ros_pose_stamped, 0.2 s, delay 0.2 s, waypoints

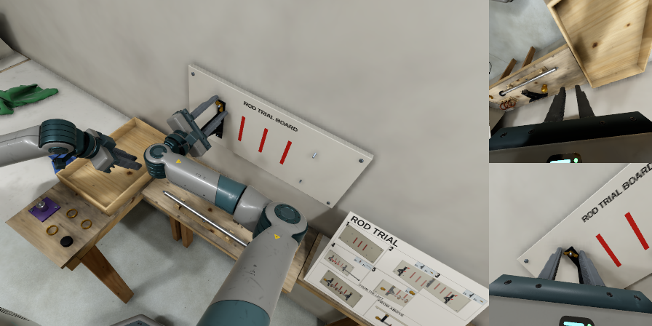R 772 11 380, 99 -14 1, -9 -68 -73, 44. L 578 206 195, 51 -28 -81, 48 88 0, 25. Base. Camera 180 -244 951, 60 14 -79, 39 -91 14
right_pose: {position: {x: 0.7715, y: 0.0106, z: 0.3804}, orientation: {x: -0.625, y: 0.325, z: -0.669, w: 0.237}}
right_gripper: {position: 0.0438}
left_pose: {position: {x: 0.5783, y: 0.2061, z: 0.1954}, orientation: {x: 0.233, y: 0.924, z: -0.077, w: 0.294}}
left_gripper: {position: 0.0246}
base: {forward: 0.0000, left: 0.0000, turn_left: 0.000}

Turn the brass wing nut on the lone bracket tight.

right_pose: {position: {x: 0.7713, y: 0.0100, z: 0.3800}, orientation: {x: -0.696, y: 0.124, z: -0.707, w: 0.022}}
left_pose: {position: {x: 0.5779, y: 0.2057, z: 0.1949}, orientation: {x: 0.234, y: 0.923, z: -0.078, w: 0.295}}
base: {forward: -0.0004, left: -0.0001, turn_left: 0.001}
